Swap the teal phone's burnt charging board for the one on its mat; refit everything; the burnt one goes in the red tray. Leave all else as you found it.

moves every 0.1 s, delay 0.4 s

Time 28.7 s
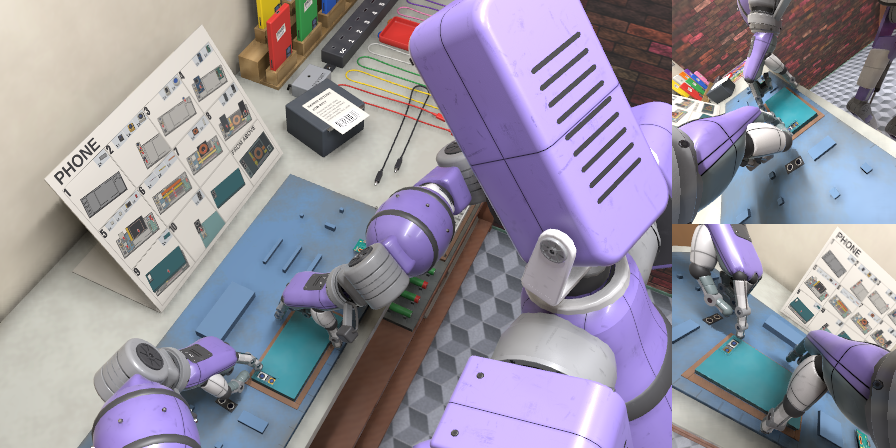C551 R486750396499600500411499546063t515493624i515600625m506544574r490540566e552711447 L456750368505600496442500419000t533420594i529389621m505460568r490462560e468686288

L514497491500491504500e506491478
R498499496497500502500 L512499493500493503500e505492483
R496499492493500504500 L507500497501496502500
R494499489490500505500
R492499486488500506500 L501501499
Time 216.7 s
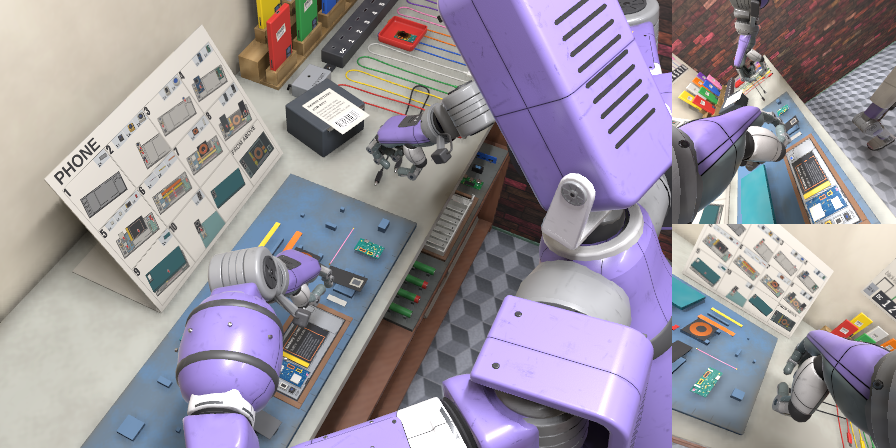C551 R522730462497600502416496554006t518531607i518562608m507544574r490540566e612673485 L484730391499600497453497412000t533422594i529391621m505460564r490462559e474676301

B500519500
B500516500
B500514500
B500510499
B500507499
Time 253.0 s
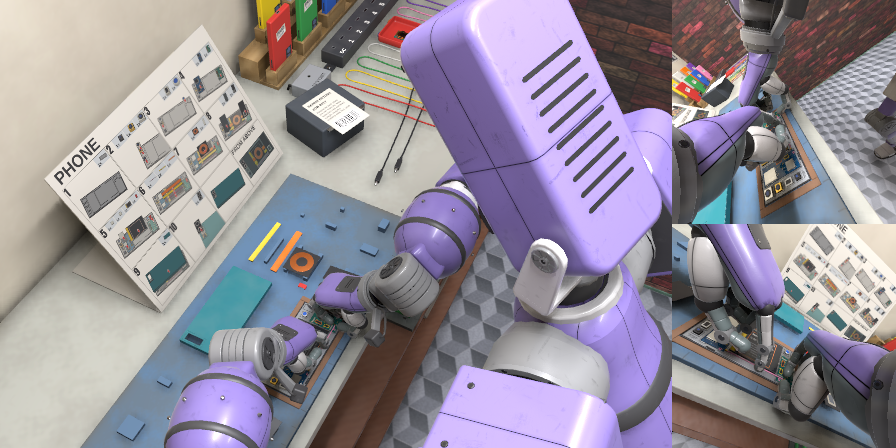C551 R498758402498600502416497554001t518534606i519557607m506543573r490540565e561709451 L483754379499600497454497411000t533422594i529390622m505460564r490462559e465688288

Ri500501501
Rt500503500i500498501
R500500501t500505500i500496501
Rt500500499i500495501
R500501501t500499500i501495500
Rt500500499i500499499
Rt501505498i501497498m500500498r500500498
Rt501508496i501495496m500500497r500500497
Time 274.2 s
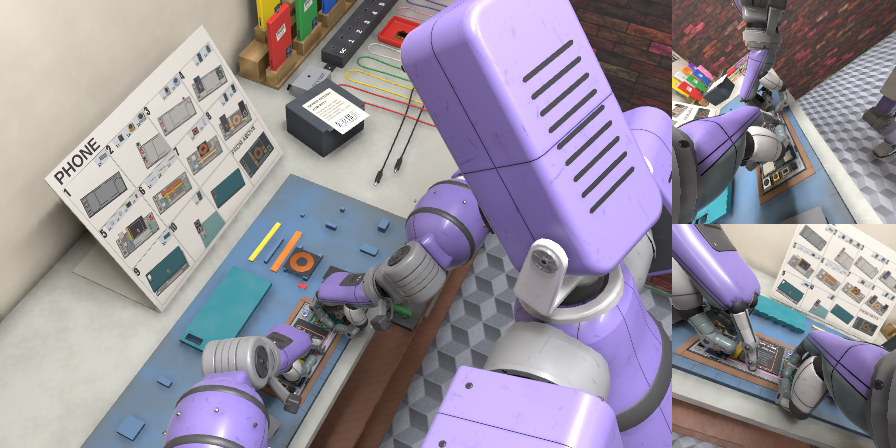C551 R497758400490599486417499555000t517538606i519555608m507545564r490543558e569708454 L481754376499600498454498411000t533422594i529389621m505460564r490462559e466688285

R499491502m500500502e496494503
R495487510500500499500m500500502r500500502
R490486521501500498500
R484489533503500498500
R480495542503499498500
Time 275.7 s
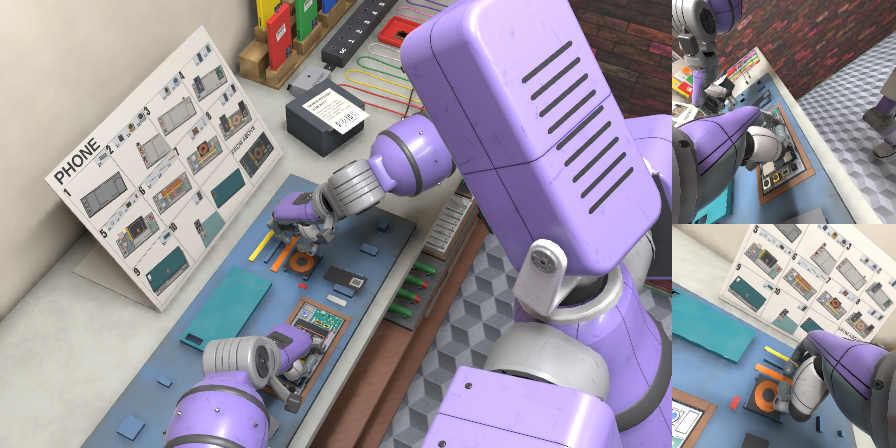C551 R479750440498600496415500553004t517533606i518561608m506543574r490540566e568692462 L482753376499600498454498411000t533422594i529390621m505460564r490462559e466689285

R497505506
hold
hold
hold
hold
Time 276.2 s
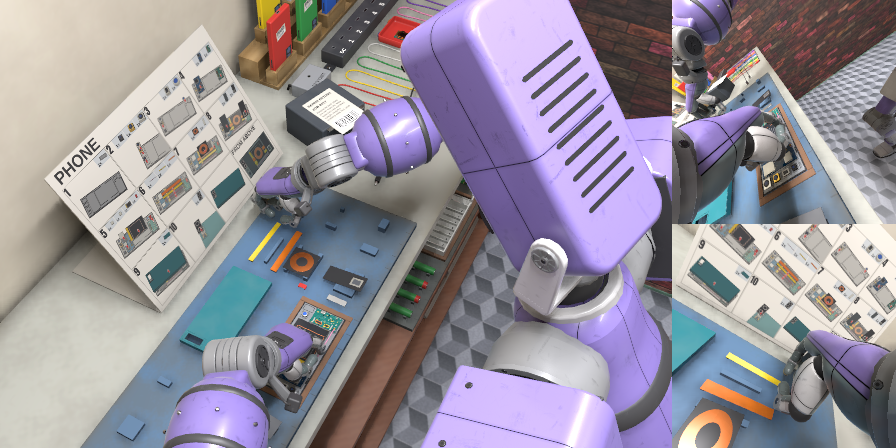C551 R471753455500600500415500552004t517533606i518561608m506543574r490540566e565691462 L482753376499600498454498411000t533422594i528390621m505460564r490462559e466688285

R500504500500501500500t500499500i500501500 L499504499
R499509499500502500500 L499506499
R499511499 L500507499
R499509500 L500507498i499504502
R500508501 L500508498
R500506501 L500508499
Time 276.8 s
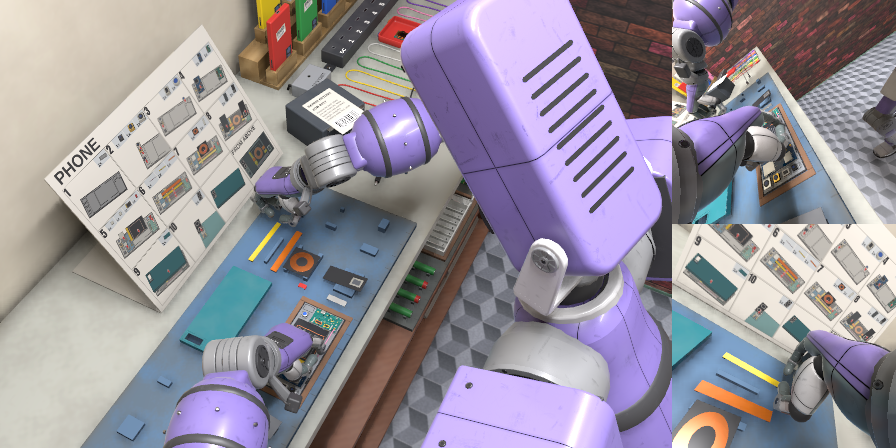C551 R471754456500600500415500553004t517533606i518561608m506543574r490540566e564691462 L481754376499600498454498411000t533422594i529390621m505460564r490462559e466689285

R500504500 L500509499
R499502500
R499502500
hold
hold
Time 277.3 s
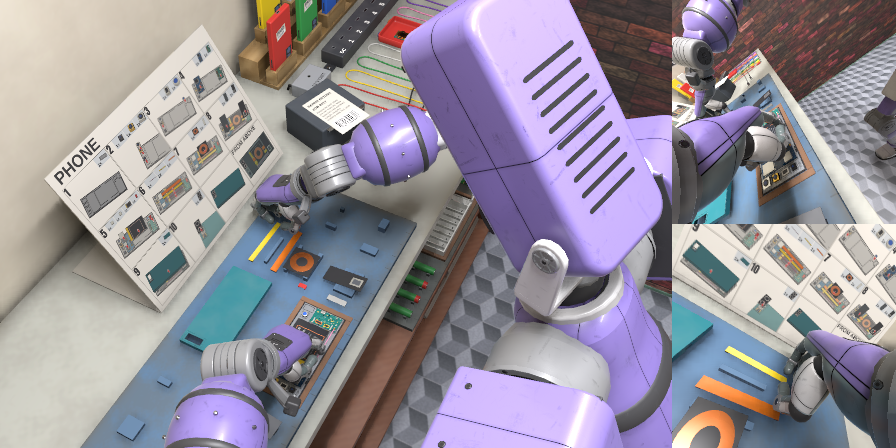C551 R471759455500600500416500554005t517532606i518562608m506543574r490540566e564693461 L481754376500600500454499411000t533422594i529390621m505460564r490462559e467689284

Rt500505500i500495500 L500506499
L500503499
L500500499
Ri500495500 L500497499
L500494499
Rt500501500i500495500 L498492499
R502501499t500498499i500499499 L489489493i500498499
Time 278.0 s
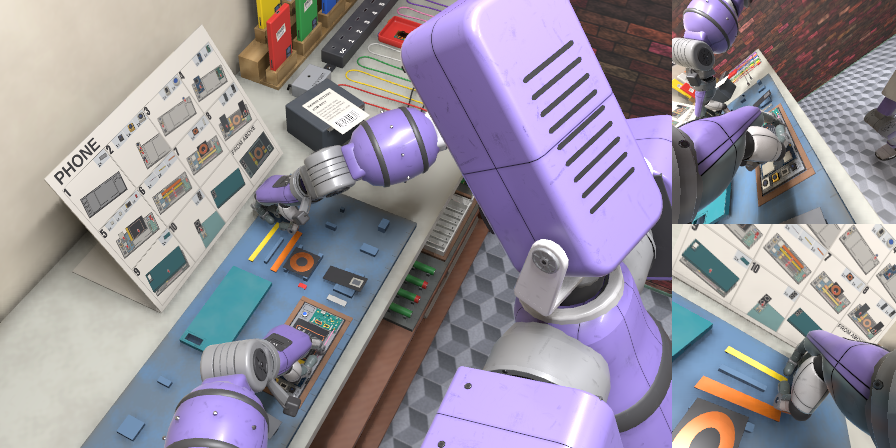C551 R471759455499600500416500554001t517535606i518560608m506543574r490540566e564694461 L481754376500600499454499411000t533422594i529390622m505460564r490462559e467689285

R502499499t501501498i501497498m500501498r500500498 L479488486i500497499
R501497500m500500497r500500497 L467493479e502488483
R499495501t501503498i501496498m500500497 L462499476i500498499
R499493500t500504498m500500497r500500497 L470501480
R500492500m500500497r500500497 L484502489
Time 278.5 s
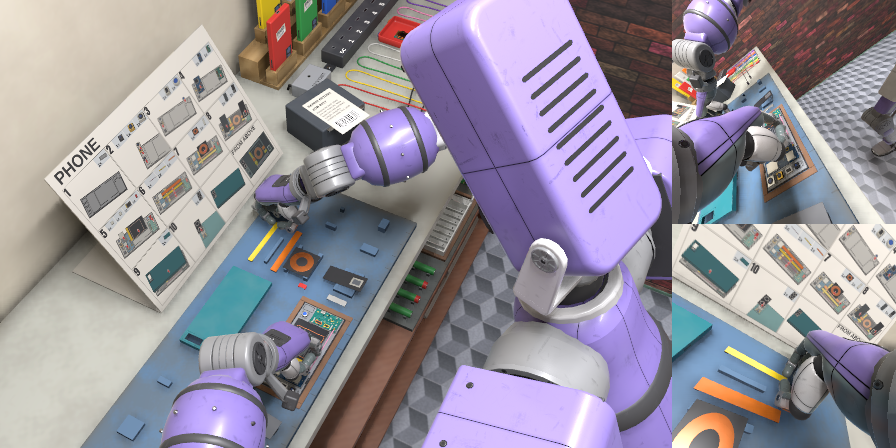C551 R471759455499600500416500554000t517537607i518557608m506543574r490540566e564693461 L480750375498600497454497411000t533422594i528394623m505460564r490462559e466687284

R501492500m500500497 L493502496
R500493500i500496498m500500497r500500497 L498501499
R500496500m500500497
hold
Rm500500497r500501498
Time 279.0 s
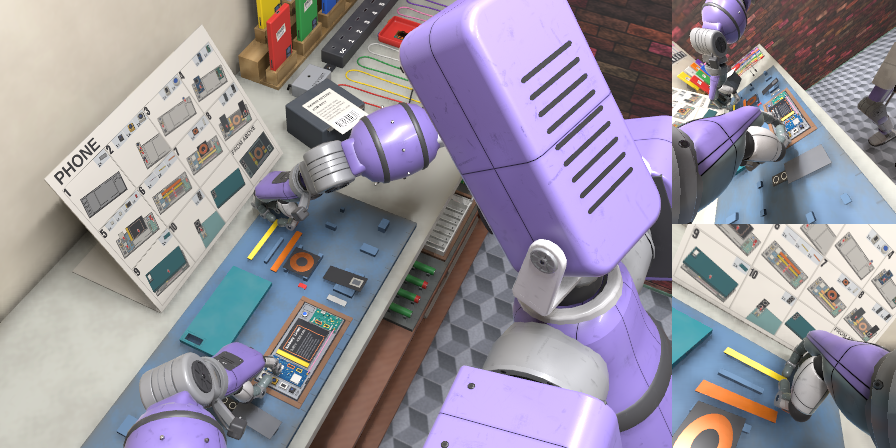C551 R471756455500600500416500554000t518536606i519556607m506543570r490541562e564692461 L465749365499600497454497411000t533422594i528390621m505460564r490462559e468683276

hold
L500500500
Rm500501498r500501498
R500499498
R503496488
R507493476
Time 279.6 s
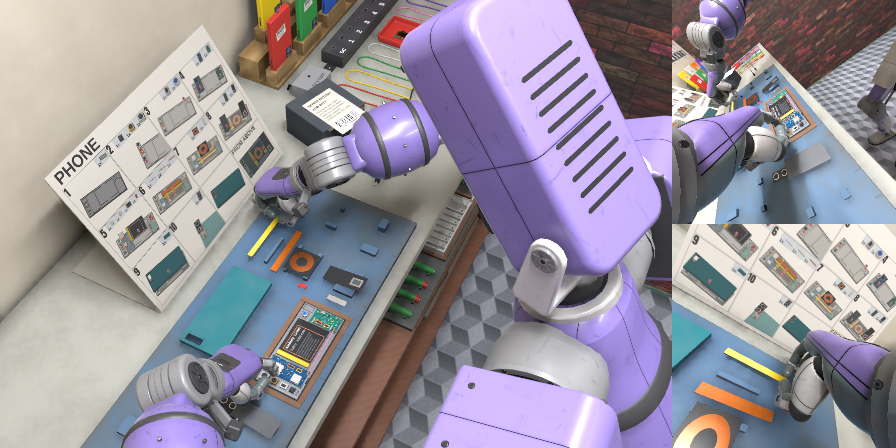C551 R471754455500600500416500554000t517536606i519556607m506543565r490541558e564692462 L464749364498600497454496411000t533422594i528390621m505460564r490462559e468683276

R518494465e506499502
R528498459
R534500458499500500500
R536501458
R536501459
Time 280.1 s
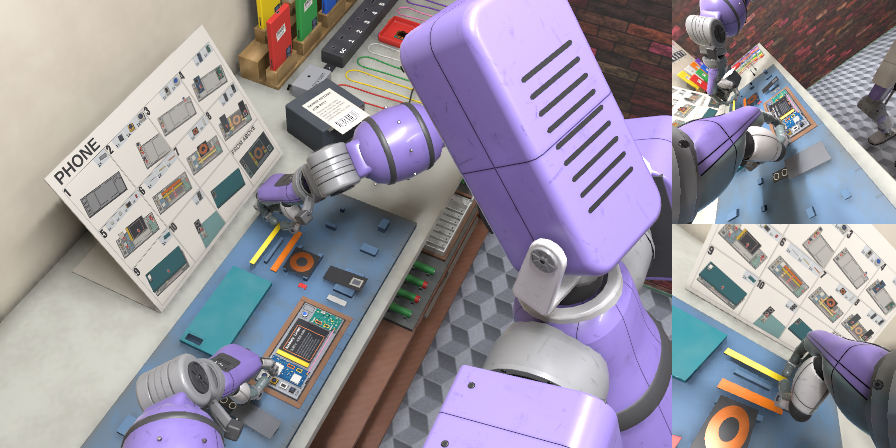C551 R473752448499600500416500554000t517536606i519556607m506544563r490542556e565692462 L464749364498600497454496411000t533422594i528390621m505460564r490462559e468683276

R534501456499499499500e503509497
R526501454e492512493
R516501454e482517487
R501504459499500499500e474519483
R490507466
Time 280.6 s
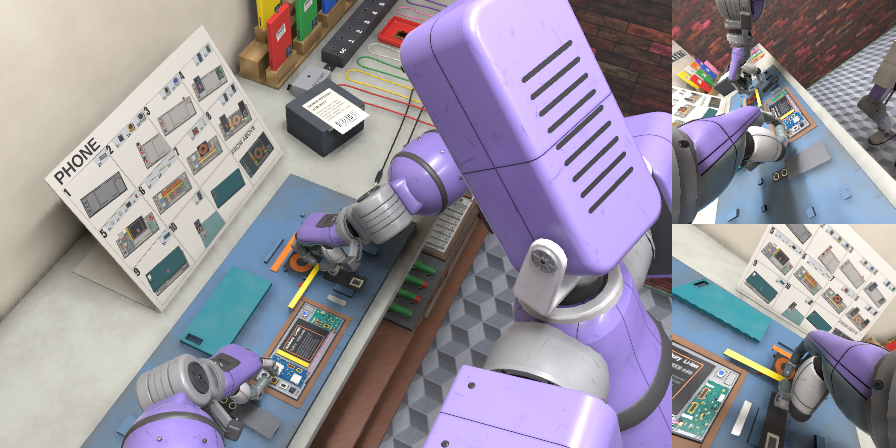C551 R492752425499600499416500554000t517536606i519556607m506544563r490542556e571695462 L464749364498600497454496411000t533422594i528390621m505460564r490462559e468683276

R489508478
R493509488499499500500
R497506495
hold
hold
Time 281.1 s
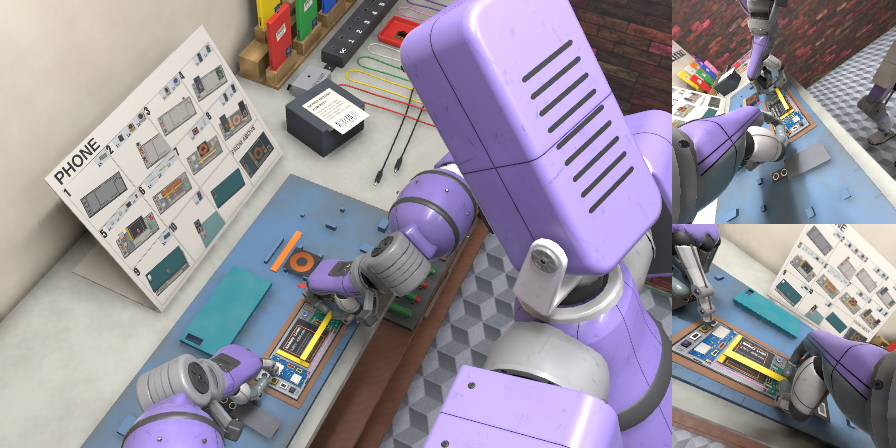C551 R496753405500600498415501553000t517536606i519556607m506544563r490542556e561704454 L464749364498600497454496411000t533422594i528390621m505460564r490462559e468683276

hold
hold
R501502501498500502500 L509500509
R501503501496499503500 L519501518
R500503501496499502500 L527503526
R500503500 L531504529
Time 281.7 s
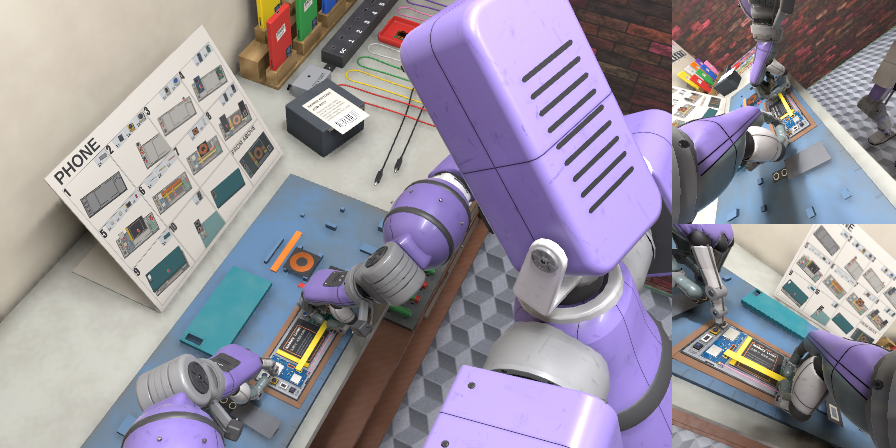C551 R494755401500600497415502553000t517536606i519556607m506544563r490542556e559706452 L464749364498600497454496411000t533422594i528390621m505460564r490462559e468683276

L523505522
R500502500 L513504512e497502511
L505505504e499500504
L501506501
L500506500
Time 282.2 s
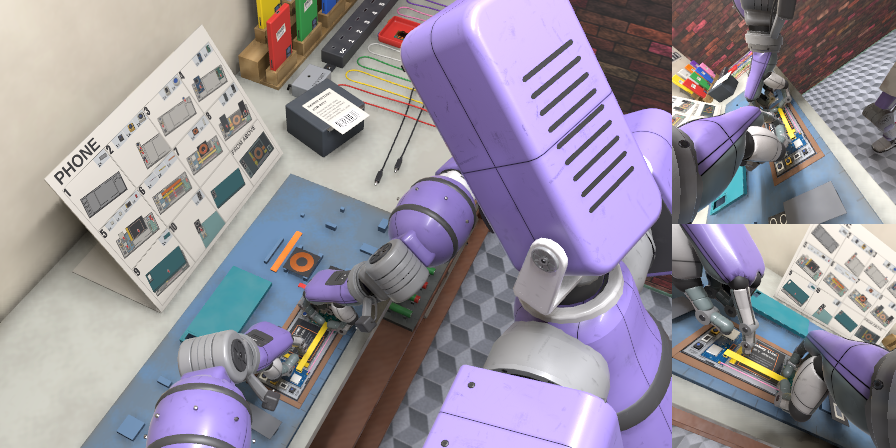C551 R494757401497600492414502552000t517536606i519556607m506544563r490542556e562706453 L476750376498600496454496411000t533422594i528390621m505460564r490462559e466686284

L500505500
hold
hold
hold
Rt500502499i500498499 Li501500500
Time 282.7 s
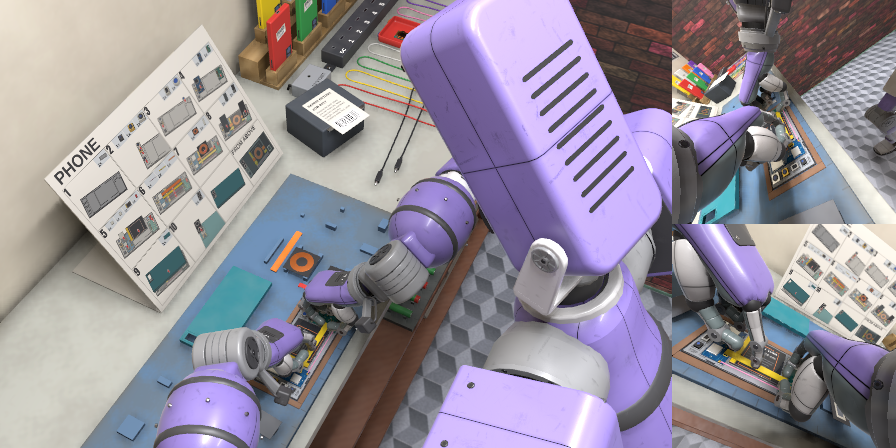C551 R494757401497600492414502552000t517536606i519556607m506544563r490542556e562706453 L478753378498600497454497411000t533422594i528390621m505460564r490462559e465687287

Rt499500500i500499500 L500503500
Rt500499500i500501500
Rt500498500i500502500
Rt500497500i499503500
Rt500496501i499506500m500499504r500499504
Rm500498507r500499505
Rm500498508r500499505 Li500499501
Rm500500506r500499506
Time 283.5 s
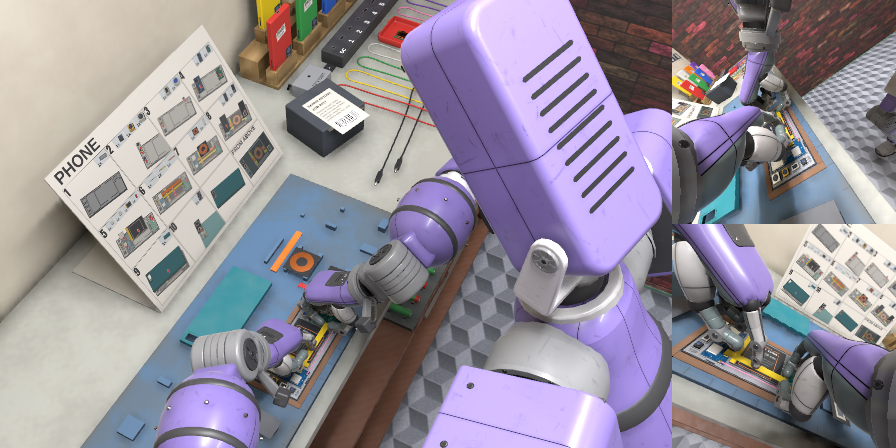C551 R494757401497600492414502552001t517535606i519557608m506544563r490542556e562706453 L478753378499600498454498411000t533422594i529390621m505460564r490462559e466688287

Rm500501504
Li499500500
Li499499499
Li499500499
Li500498499
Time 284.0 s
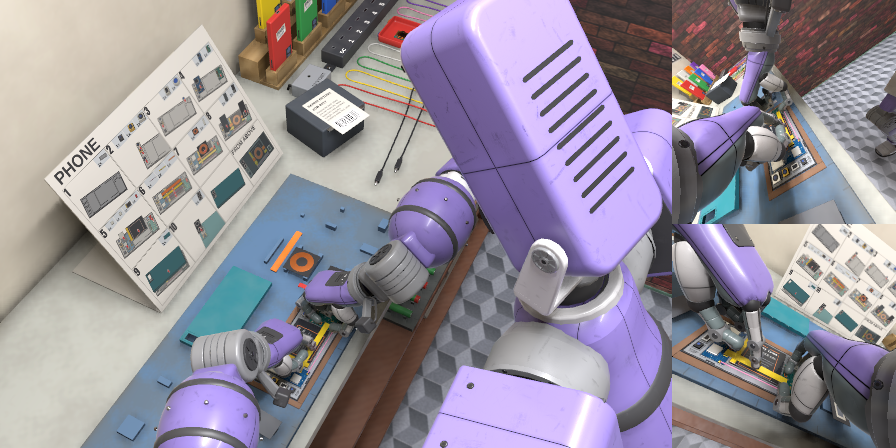C551 R494757401497600492414501552006t517532606i518563608m506543571r490541563e562706453 L478753378499600498454498411000t533422594i529390622m505460564r490462559e466688287

hold
R500498500 Li500500499
R500495500 Li500499499
R500492501m500500501r500500501
R498489507 Li500501500
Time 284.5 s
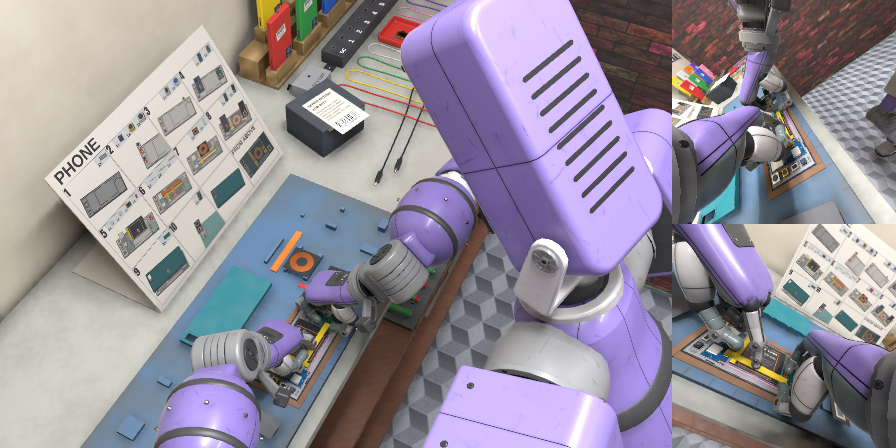C551 R494757401497600492414501552006t517532606i518563608m506543573r490540565e562706453 L478753378499600498454498411000t533422594i529390621m505460564r490462559e466688287

R495486516501500500500
R492488529502500500500m500500501
R489493542502500499500e513478516
R487497549502500499500e515477516 Li499502501
R486499551502500499500
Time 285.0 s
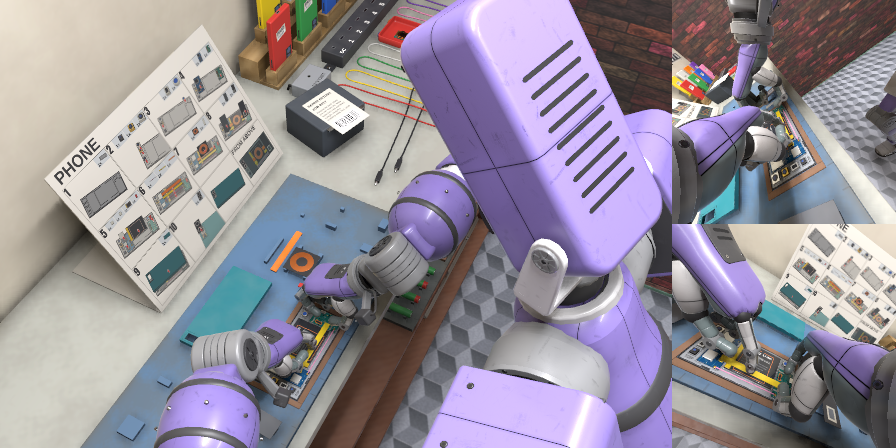C551 R494754402497600492414501552007t517531607i518563608m506543573r490540565e562705454 L478753378499600498454498411000t533422594i529389621m505460564r490462559e466688287

R487500550502500499500 L500502499
R486499551502500500500
R488502546502500500500 Li500502502
R489505540502501500500 Li500503502
R492507530502501500500 Li500502501
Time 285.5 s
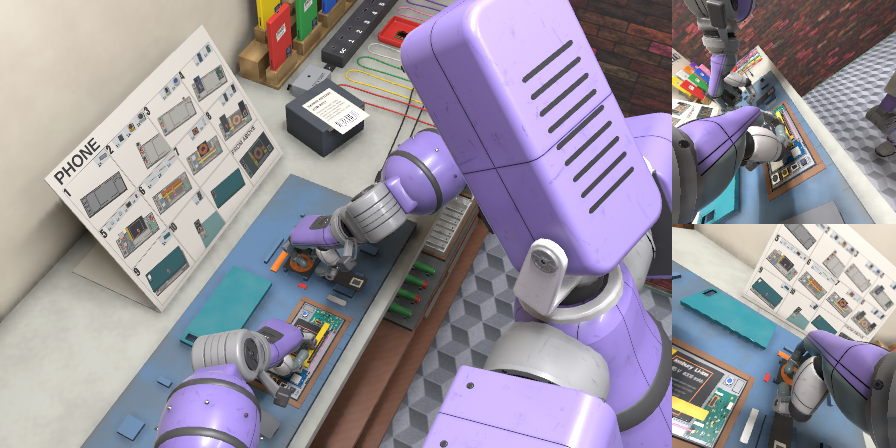C551 R487750428499600496414501552007t517531607i518563608m506543574r490540565e569695461 L478753378499600498454498411000t533422594i529390621m505460564r490462559e466688287

R495507519
R498505510501500500500
R499503504 Li500502501
R500501501
hold
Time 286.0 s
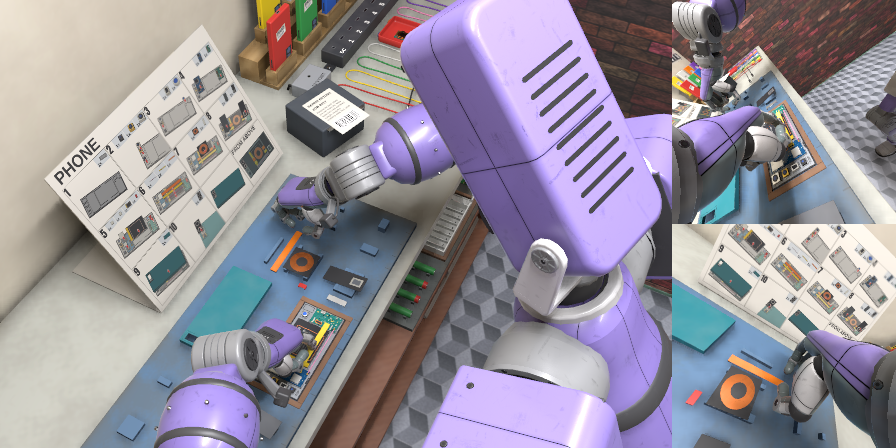C551 R481752449500600500415500552007t517531607i518563608m506543574r490540565e572691464 L478753378499600498454498411000t533422594i529390621m505460564r490462559e466688287

hold
hold
R499505499500499500500t501499500i500501500e498498500 L500504499
R499510499 L500506499
R499510500500499500500 L500507499i500503501
R500510499 L500509499
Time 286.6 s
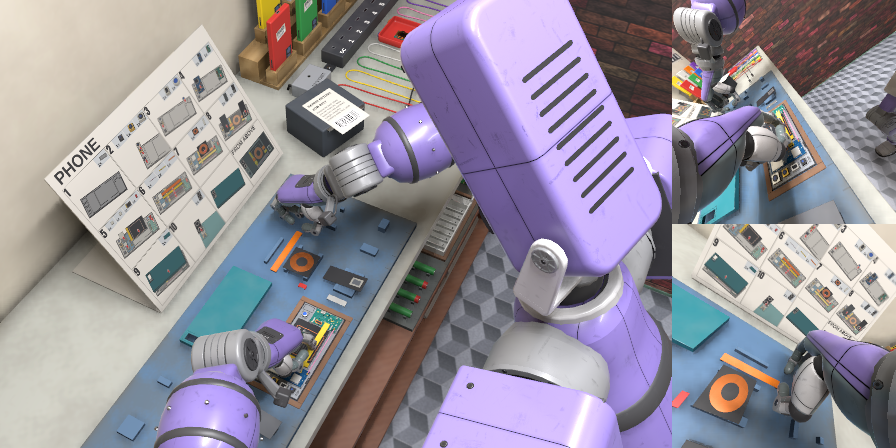C551 R481753451500600500415500552007t517531607i518563608m506543574r490540565e572691464 L478753378499600498454498411000t533422594i529390621m505460564r490462559e466688287

R500508500 L500510499
R500506501 Li499503501
R499504501 L501510498
hold
L501510499
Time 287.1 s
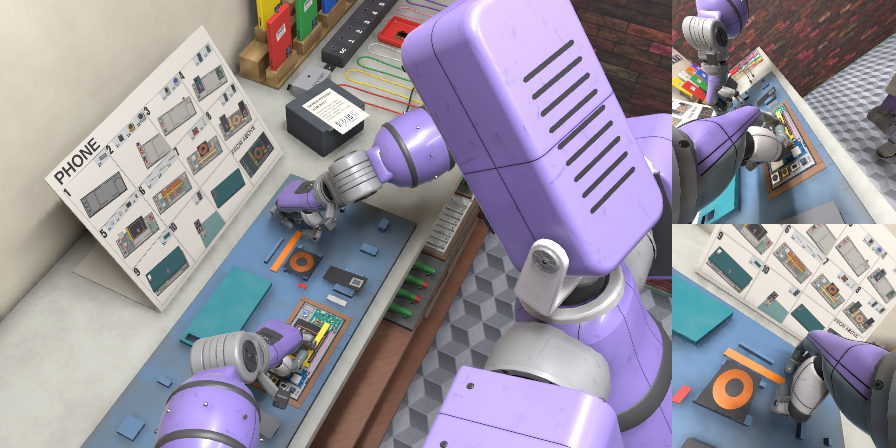C551 R481757450500600500414500551008t518530607i518564608m506543574r490540565e572692463 L478754378500600499454499411000t533422594i529390621m505460564r490462559e466688287

L500509499i499503501
Rt499500500
hold
hold
Li499504502
hold
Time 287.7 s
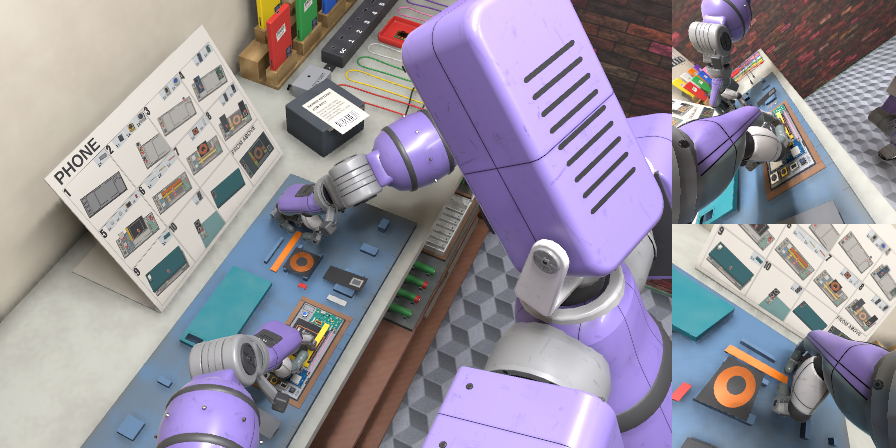C551 R481759450500600500414499551008t518530606i518564607m506543574r490540565e572692463 L478754378500600501454501411000t533422594i529390621m505460564r490462559e466689286

Ri500500501
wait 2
Rt500505500i500495500 L500507499
L500504499
R500502500 L500500499i498504502
Ri501495500 L500497499
L500494499
Rt500501500i500495500 L498492499i500502501
R501501500t501499499i500499499 L489490494i501499499
R501499500t501502498i501497498m500500498r500500498 L479489486i502497498
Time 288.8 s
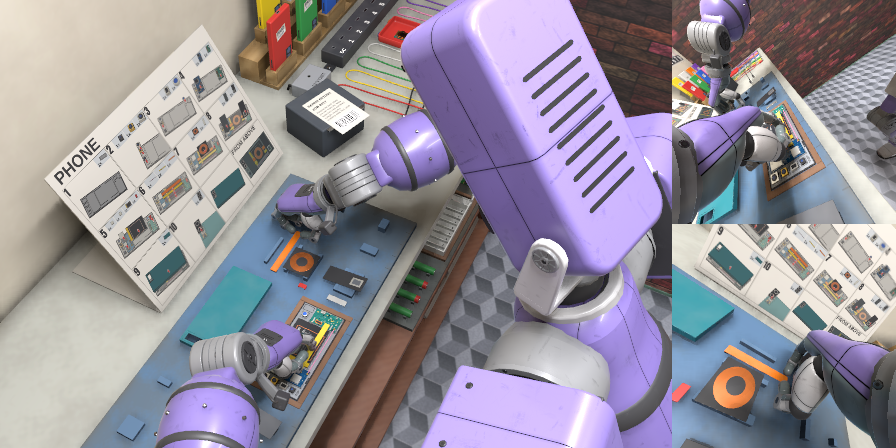C551 R481759450499600500414499551002t517535606i518560607m506543574r490540565e572692463 L478754378500600499454499411000t533422594i528390622m505460564r490462559e466688286

R501497500m500500497r500500497 L468492478
R499495500t500504498i500496498m500500497 L463498475
R499494500t500504498i500496498m500500497r500500497 L472502481
R500492500m500500497r500500497 L484503489e500496495
R500491501m500500497 L493501496
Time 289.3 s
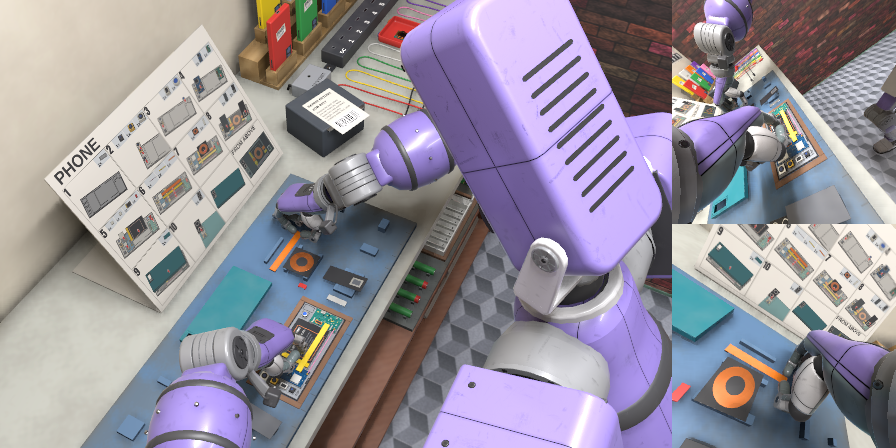C551 R481759450500600500414500551001t517534606i518558608m506543574r490540565e572692463 L475750376498600497454496411000t533422594i528393623m505460564r490462559e466685284

R500492500m500500497r500500497 L498500499
Rm500500497
hold
Rm500500497r500501498
hold
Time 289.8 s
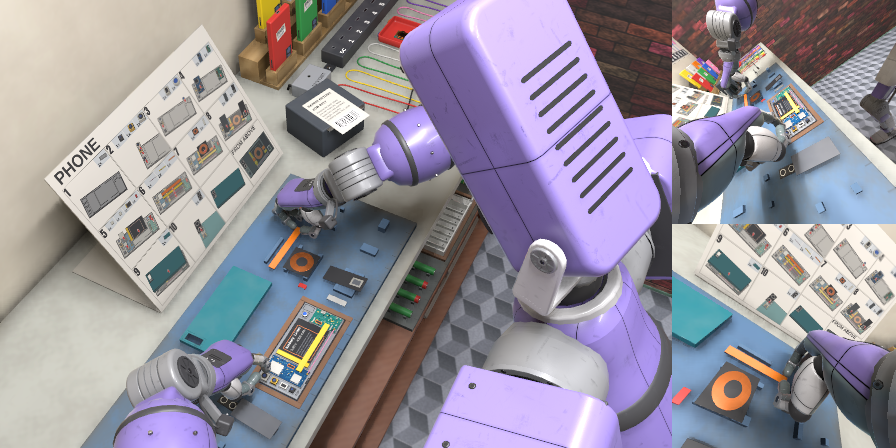C551 R481756450500600500414500551001t518534606i518557607m507543569r490540561e572691464 L461749366498600497454497411000t533422594i529391621m505460564r490462559e467684279

hold
R501496488i501495498m500501499r500501499
R504492474499500500500
R513494462e498502499 L500501500
R522498456e500505498
R527500454e501509496
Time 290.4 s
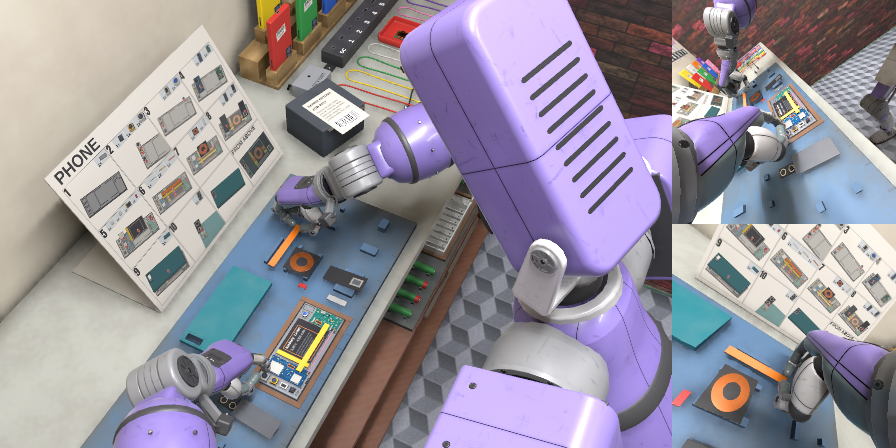C551 R481754450500600500414500551001t518534606i518557607m507543564r490541557e572691464 L461749366498600497454496411000t533422594i529391621m505460564r490462559e467683279

R526501454499500499500e498512494
R520501451e488516491
R511501451499499499500e478519487
R498504457e472519483
R488507466e471517481
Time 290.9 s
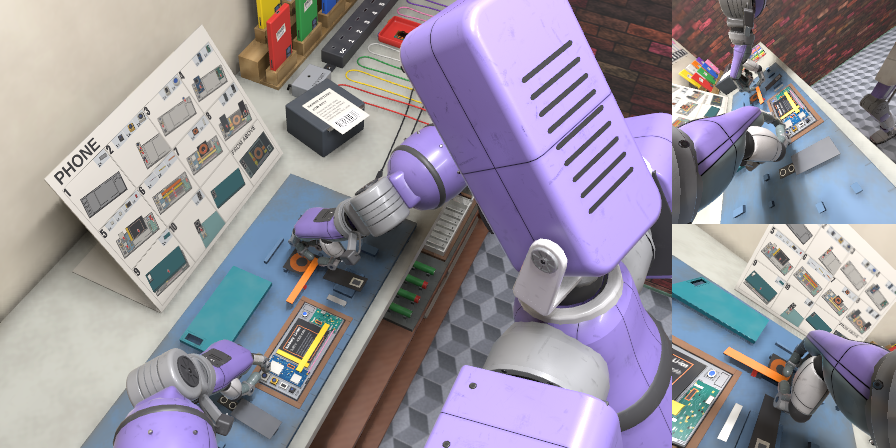C551 R491751428499600499414500551001t518534606i519557608m507544563r490542556e572693463 L461749366498600497454496411000t533422594i529391621m505460564r490462559e467683279

R489510477499500499500e479513485 L500500500
R493509487
R497505495
hold
hold
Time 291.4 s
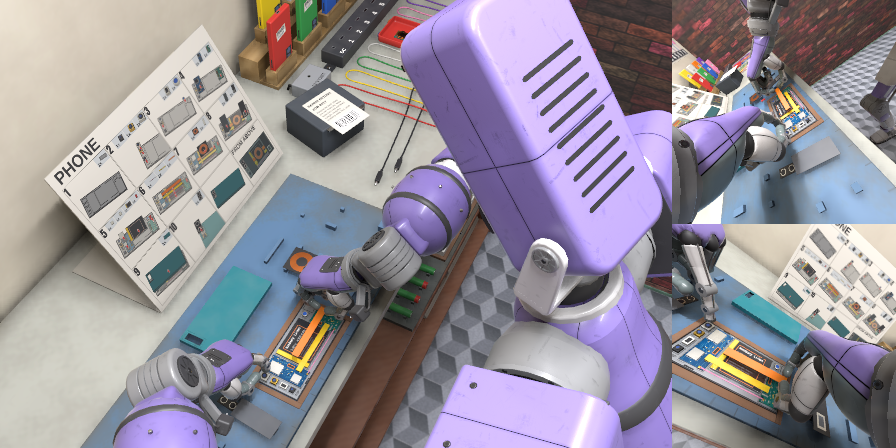C551 R492754405500600498414501550001t518534606i519557608m507544563r490542556e561703455 L461749366498600497454496411000t533422594i529391621m505460564r490462559e467683279

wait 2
R500501501497500501500 L509500508
R500503502494500502500 L519501518
R501503502 L527503526
R500502501 L530504529
R500502500 L523504522
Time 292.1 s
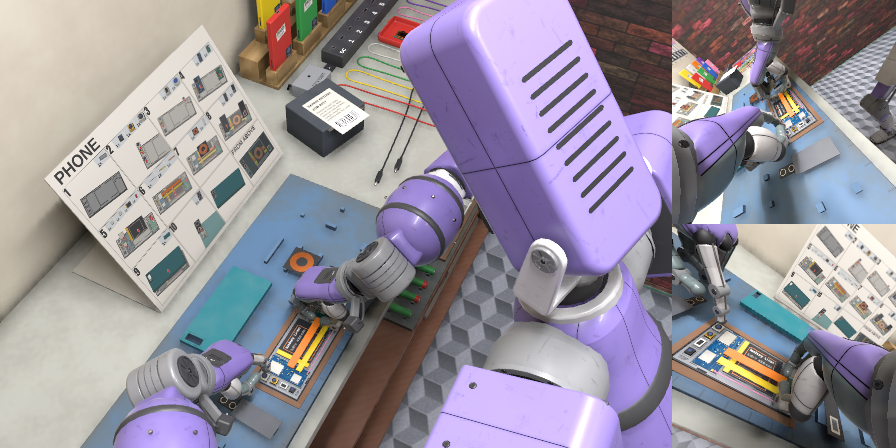C551 R491756403501600497414502550001t518534606i519557608m507544563r490542556e558705452 L461749366498600497454496411000t533422594i529391621m505460564r490462559e467683279

R500502499 L512504512
L505505505
R500501500 L501507501
L500506499
L500504499
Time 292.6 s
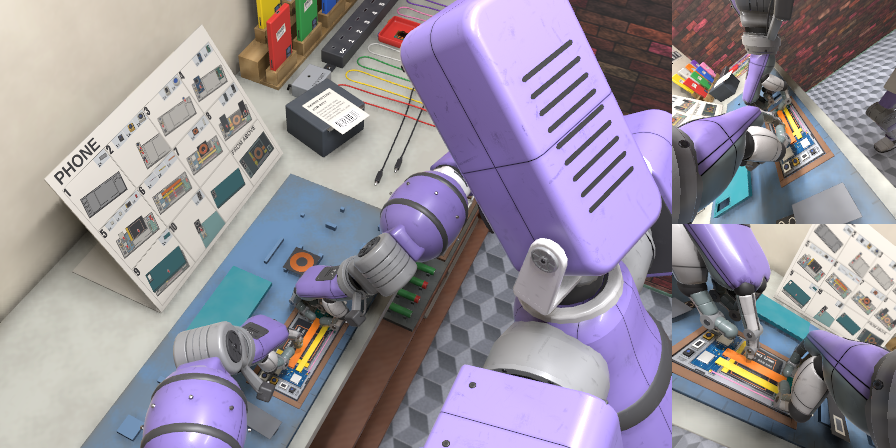C551 R491757403499600492414503550001t518534606i519557608m507544563r490542556e561705454 L473750378498600496454496411000t533422594i529391621m505460564r490462559e465686288

L500503500
hold
hold
Rt500502500i500497499
Rt499500500i500499500 L500503500i499500501
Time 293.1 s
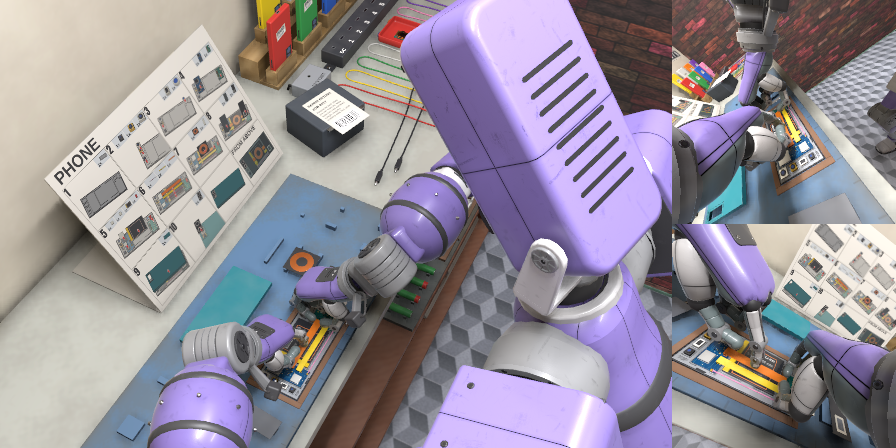C551 R491757403499600492414503550001t518534606i519557608m507544563r490542556e561705453 L475753379498600497454497411000t533422594i529390621m505460564r490462559e465688289

Rt500499500i500501500
Rt500498500i500502500
Rt500497501i500503500 Li499500500
R500500500t500496501i499504500
R500499500t500492502i499507500m500499504r500499504
R500497500t500492502m500499507r500499505 Li500499500
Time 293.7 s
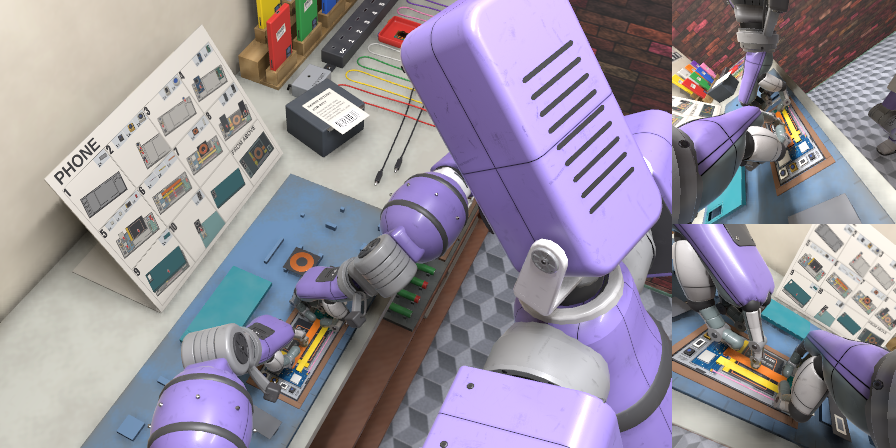C551 R491757403499600492414503550001t517534606i518557608m507544563r490542556e561705454 L475753379499600498454498411000t533422594i529390622m505460564r490462559e465688289

R500494500t500493501m500499507r500499505
R500491502t500499500m500500506r500499506
R504489507501500500500t500503499m500500504 Li500498499
R509489513503500499500 Li500499499
R514493520504501499500m500500502r500500502
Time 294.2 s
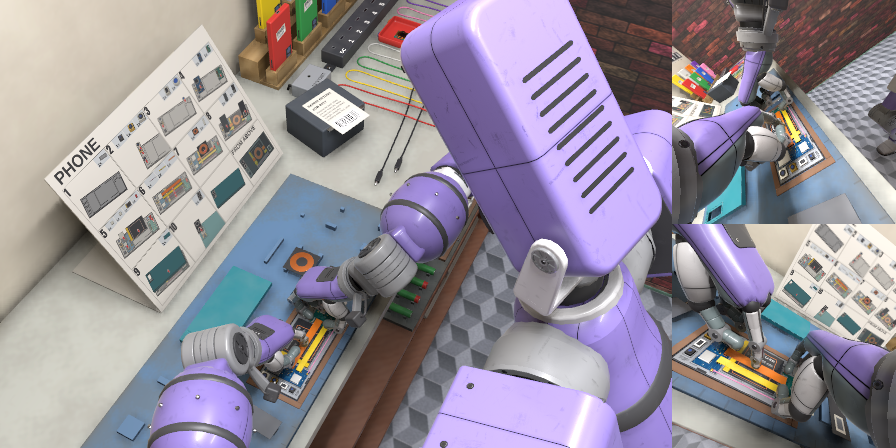C551 R491757403499600492414503550012t517527607i518564608m507543567r490541559e561705454 L475753379499600498454498411000t533422594i529390622m505460564r490462559e465688289

R517499524505502500500e520489512
R514503520504501500500 Li499501500
R507504511502501499500 Li499502500
hold
R500501501
